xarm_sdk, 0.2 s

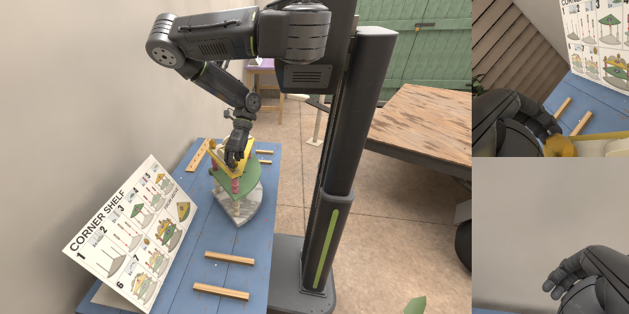R 421 -381 471, 14 52 -85, 96 -26 0, 30, tips 13 18 104, 17 61 105, 3 60 105, -10 61 102, -24 62 92. L 249 125 284, -1 0 -100, -23 -97 0, 21, tips 13 -22 105, 20 -55 105, 4 -55 106, -9 -36 47, -18 -35 43. Base. Camera 87 742 729, 20 -81 -55, -98 -21 -4
right.set_servo_cartesian([420.9, -381.0, 470.9, -179.9, -32.3, 74.7])
right.set_gripper_position(321)
right.move_thumb(12.9, 17.7, 104.4)
right.move_index(17.1, 60.9, 105.3)
right.move_middle(3.3, 60.4, 105.1)
right.move_ring(-10.1, 60.9, 102.3)
right.move_little(-23.6, 62.3, 92.0)
left.set_servo_cartesian([248.8, 125.1, 283.6, -179.9, 0.5, -13.4])
left.set_gripper_position(217)
left.move_thumb(13.4, -21.9, 104.6)
left.move_index(20.3, -55.4, 105.4)
left.move_middle(4.5, -54.8, 105.6)
left.move_ring(-8.8, -35.7, 47.0)
left.move_little(-18.3, -34.8, 43.0)
base.move(0.0, 0.0, 0.0)

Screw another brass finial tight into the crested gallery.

right.set_servo_cartesian([420.9, -380.7, 470.9, -180.0, -32.2, 74.8])
right.set_gripper_position(325)
right.move_index(17.1, 61.3, 105.1)
right.move_middle(3.3, 59.9, 105.1)
right.move_ring(-10.0, 60.2, 102.2)
right.move_little(-23.6, 62.5, 92.0)
left.set_servo_cartesian([247.7, 124.5, 283.0, -180.3, 0.1, -3.9])
left.set_gripper_position(203)
left.move_thumb(14.3, -20.9, 104.5)
left.move_index(20.3, -56.4, 105.4)
left.move_middle(4.5, -54.8, 104.6)
left.move_ring(-9.0, -35.9, 46.7)
left.move_little(-17.7, -34.0, 43.7)
base.move(0.1, 0.1, 0.0)
